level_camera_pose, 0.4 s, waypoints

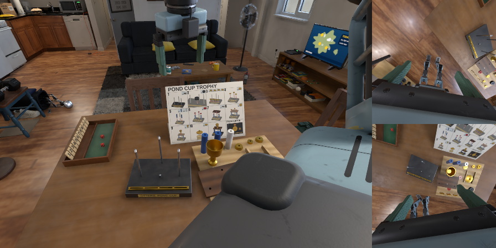R -10 159 482, 0 99 12, 81 -7 59, 110. L -314 155 110, 0 100 0, 70 0 72, 110. Base. Head -46 37. Camera 1414, 0 60 80, 100 0 0
R498540370500599512581493559110 L422539278500600500570500572110 B500500500 E500500

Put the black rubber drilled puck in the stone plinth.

R532538386504597522592488536110
